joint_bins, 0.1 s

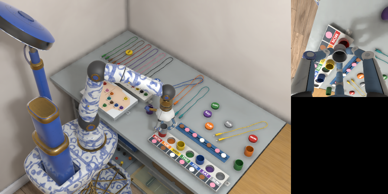R joints 30 7 -25 105 3 69 -56, 289 -307 102, 0 1 -100, 100 -1 0, 36, tips 0 -26 146, 23 13 146, -23 13 146. Torso joints 346. Base. Camera -610 -967 1487, 52 45 -73, 67 -74 2

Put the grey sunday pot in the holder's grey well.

129 129 127 127 129 128 126 39 128 128 128 128 128 128 128 128 128 128 128 128 128
